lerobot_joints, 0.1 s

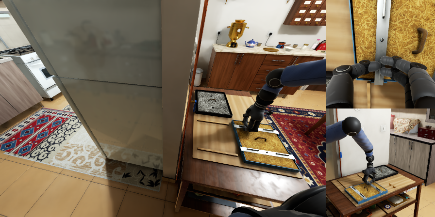R joints -18 115 -9 113 -54 11 -36, 533 -671 47, 0 1 -100, -91 42 1, 0, tips 0 -12 157, 15 9 159, -15 9 159. Torso joints 589. Base. Camera 137 -27 655, 75 -16 -64, -22 -98 -1
{"j1.pos": -18.4, "j2.pos": 115.4, "j3.pos": -9.3, "j4.pos": 113.3, "j5.pos": -54.0, "j6.pos": 11.5, "j7.pos": -36.3, "grip.pos": 0, "thumb_x.pos": 0.0, "thumb_y.pos": -11.7, "thumb_z.pos": 157.4, "index_x.pos": 15.2, "index_y.pos": 8.9, "index_z.pos": 159.2, "middle_x.pos": -15.2, "middle_y.pos": 8.9, "middle_z.pos": 159.1, "t1.pos": 588.8, "forward.pos": 0.0, "left.pos": 0.0, "turn_left.pos": 0.0}

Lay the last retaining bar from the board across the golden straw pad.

{"j1.pos": -18.8, "j2.pos": 115.2, "j3.pos": -9.2, "j4.pos": 113.2, "j5.pos": -53.7, "j6.pos": 11.1, "j7.pos": -36.3, "grip.pos": 0, "thumb_x.pos": 0.0, "thumb_y.pos": -8.7, "thumb_z.pos": 156.4, "index_x.pos": 15.2, "index_y.pos": 5.9, "index_z.pos": 158.2, "middle_x.pos": -15.2, "middle_y.pos": 5.9, "middle_z.pos": 158.1, "t1.pos": 588.8, "forward.pos": 0.1, "left.pos": 0.0, "turn_left.pos": 0.0}
